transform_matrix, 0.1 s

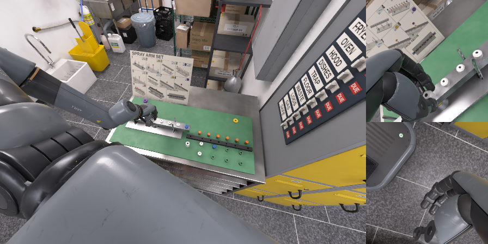R 13 -337 702, -78 0 -62, 62 1 -78, 32, tips 17 23 124, 26 71 125, 6 71 124, -15 71 121. L 358 369 1042, 0 0 -100, -98 -17 0, 11, tips 17 -34 123, 25 -61 124, 6 -62 124, -14 -43 56. Base. Head 31 57. Camera 109 36 1619, 47 27 -84, 51 -86 0
right matrix: -0.005 0.624 -0.782 0.013 1.000 0.007 -0.001 -0.337 0.005 -0.782 -0.624 0.702; gripper: 0.032; thumb: 0.017 0.023 0.124; index: 0.026 0.071 0.125; middle: 0.006 0.071 0.124; ring: -0.015 0.071 0.121
left matrix: 0.175 -0.985 -0.004 0.358 -0.985 -0.175 0.002 0.369 -0.003 0.004 -1.000 1.042; gripper: 0.011; thumb: 0.017 -0.034 0.123; index: 0.025 -0.061 0.124; middle: 0.006 -0.062 0.124; ring: -0.014 -0.043 0.056
base: 0.000 0.000 0.000
head: 0.533 1.001

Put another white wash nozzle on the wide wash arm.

right matrix: -0.005 0.624 -0.781 0.013 1.000 0.008 -0.001 -0.338 0.005 -0.781 -0.624 0.702; gripper: 0.031; index: 0.026 0.071 0.124; middle: 0.006 0.070 0.125
left matrix: 0.240 -0.971 -0.010 0.369 -0.971 -0.240 0.008 0.413 -0.010 0.007 -1.000 1.051; gripper: 0.000; thumb: 0.019 -0.050 0.117; index: 0.024 -0.053 0.122; middle: 0.006 -0.054 0.120; ring: -0.013 -0.043 0.056
